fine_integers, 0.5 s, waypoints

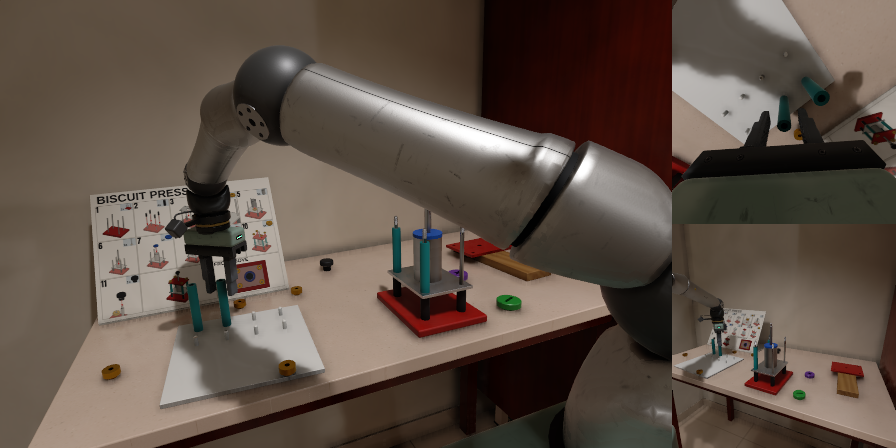R 647 305 90, 0 0 -100, 65 76 0, 40. Base. Camera -114 316 387, 92 -31 -24, -34 -94 -6
64658,30493,9045,-10797,-29480,-37,3993,0,0,0

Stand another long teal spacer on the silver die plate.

64651,30497,9060,-10797,-29477,-38,0,0,-14,0
